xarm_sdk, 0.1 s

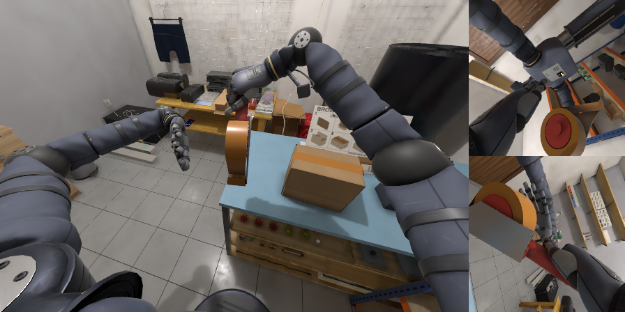R 571 155 1179, 30 39 -87, -56 81 17, 0, tips 65 96 79, 21 40 78, 5 41 75, -12 40 69, -28 41 65. L 419 182 1142, 6 -100 2, 99 5 -16, 30, tips 55 -104 75, 27 -143 97, 4 -153 102, -17 -144 97, -40 -123 85. Base. Head 17 43. Camera 130 25 1399, 70 22 -68, 30 -96 0
right.set_servo_cartesian([571.3, 154.5, 1178.7, 169.0, 27.7, -150.7])
right.set_gripper_position(0)
right.move_thumb(64.6, 96.4, 78.7)
right.move_index(21.2, 40.3, 78.4)
right.move_middle(4.7, 41.3, 74.7)
right.move_ring(-11.8, 39.6, 69.3)
right.move_little(-28.1, 41.4, 65.4)
left.set_servo_cartesian([418.8, 181.6, 1141.8, -81.5, 80.7, -168.4])
left.set_gripper_position(263)
left.move_thumb(55.4, -103.6, 74.6)
left.move_index(27.1, -143.0, 97.3)
left.move_middle(4.4, -153.5, 102.2)
left.move_ring(-17.4, -144.5, 97.0)
left.move_little(-40.0, -122.9, 85.2)
base.move(0.0, 0.0, 0.0)
head.move(17.2, 42.9)

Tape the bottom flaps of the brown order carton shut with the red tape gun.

right.set_servo_cartesian([570.3, 154.3, 1179.7, 168.8, 26.8, -150.8])
right.move_thumb(64.3, 95.4, 79.8)
right.move_index(21.5, 41.1, 73.0)
right.move_middle(4.7, 42.4, 68.9)
right.move_ring(-12.3, 40.9, 65.2)
right.move_little(-28.2, 41.9, 63.2)
left.set_servo_cartesian([417.9, 181.5, 1141.6, -81.8, 81.2, -169.2])
left.set_gripper_position(262)
left.move_thumb(55.6, -103.5, 74.6)
left.move_index(27.0, -142.8, 97.5)
left.move_middle(4.2, -153.4, 102.0)
left.move_ring(-17.3, -144.4, 97.5)
left.move_little(-40.0, -122.8, 85.3)
head.move(17.1, 42.9)
